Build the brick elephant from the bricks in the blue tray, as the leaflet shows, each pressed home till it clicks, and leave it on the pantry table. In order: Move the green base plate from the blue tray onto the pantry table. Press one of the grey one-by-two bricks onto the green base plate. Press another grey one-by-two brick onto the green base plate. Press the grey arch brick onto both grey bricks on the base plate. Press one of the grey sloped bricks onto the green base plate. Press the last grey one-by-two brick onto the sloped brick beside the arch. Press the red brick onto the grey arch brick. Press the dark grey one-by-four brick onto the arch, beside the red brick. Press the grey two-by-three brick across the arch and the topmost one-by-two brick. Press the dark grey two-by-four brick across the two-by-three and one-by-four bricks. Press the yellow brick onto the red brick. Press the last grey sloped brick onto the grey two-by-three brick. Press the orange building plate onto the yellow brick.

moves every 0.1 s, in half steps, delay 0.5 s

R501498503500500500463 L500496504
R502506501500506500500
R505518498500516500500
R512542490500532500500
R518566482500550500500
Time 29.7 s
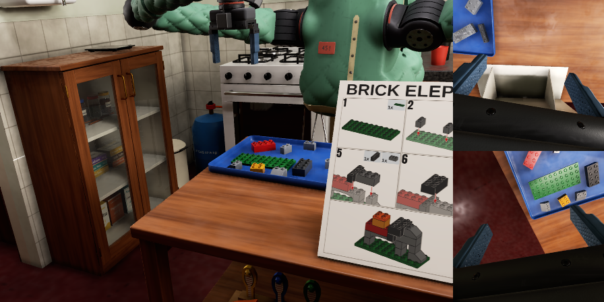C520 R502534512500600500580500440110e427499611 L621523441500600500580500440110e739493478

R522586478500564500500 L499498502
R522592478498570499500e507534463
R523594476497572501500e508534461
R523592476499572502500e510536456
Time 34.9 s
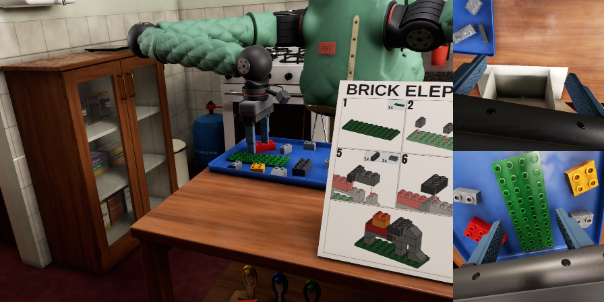C520 R514589501500600500452500412073e431521595 L621523441500600500580500440110e739493478

R501538503
R501534503
R499524502
R499512502
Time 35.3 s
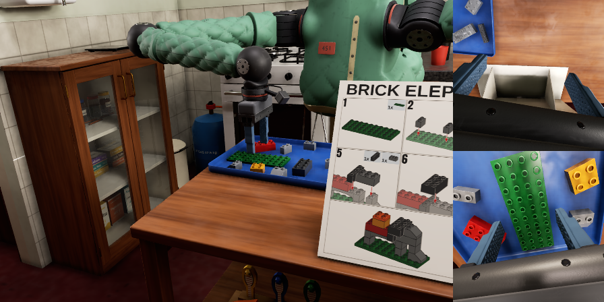C520 R514589501500600500452500412073e431521596 L621523441500600500580500440110e739493478

hold
hold
R500498504500500500478
hold
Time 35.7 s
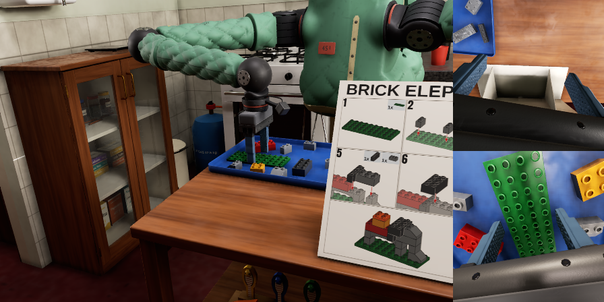C520 R514597501500600500452500412073e431525595 L621523441500600500580500440110e739493478

R499498502
hold
hold
hold
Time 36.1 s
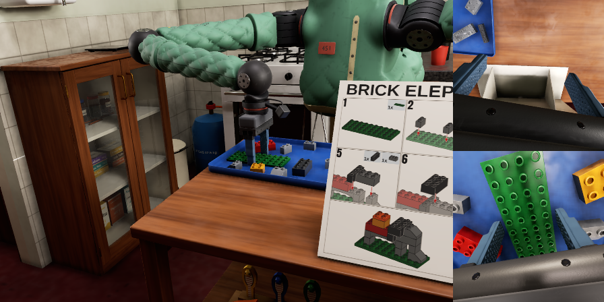C520 R514598501500600500452500412073e431526595 L621523441500600500580500440110e739493478

R501470503e502482492
R498444499
R493438474
R486456446
R480474419
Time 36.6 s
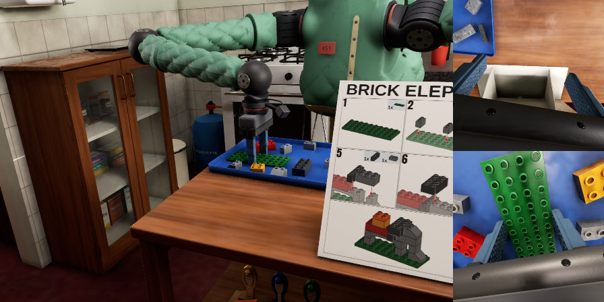C520 R514598501500600500452500412062e431526595 L621523441500600500580500440110e739493478

R475486405
R473494397
R474496398497502501500e540500428
R474502398e543506427 Le494498495
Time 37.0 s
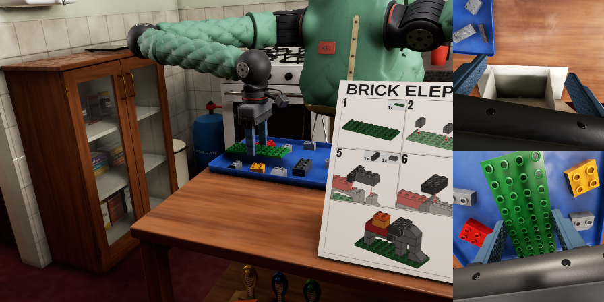C520 R513590499500600500452500412062e431521594 L621523441500600500580500440110e739493478

R475506401
R477514415
R482528433
R488536465
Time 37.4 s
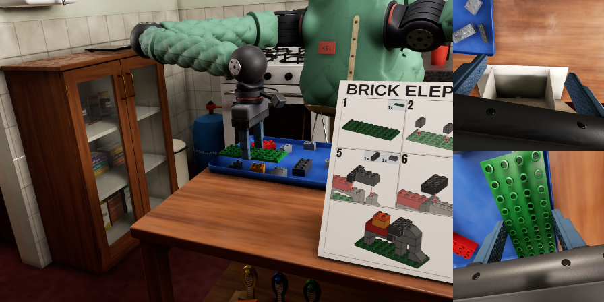C520 R509587480500600501452501412062e437520583 L621523441500600500580500440110e739493478

R496544489
R499540502
R500528504
R501510503
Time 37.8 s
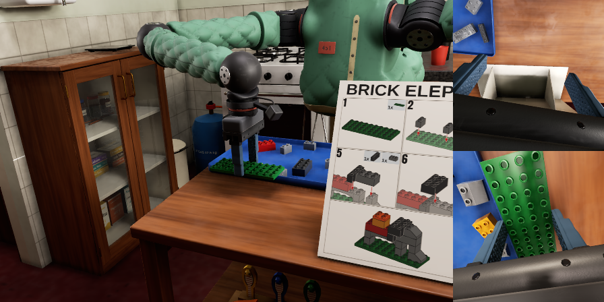C520 R505589460500600501451501413062e445521571 L621523441500600500580500440110e739493478

R501502503
hold
hold
R499498502500500500510
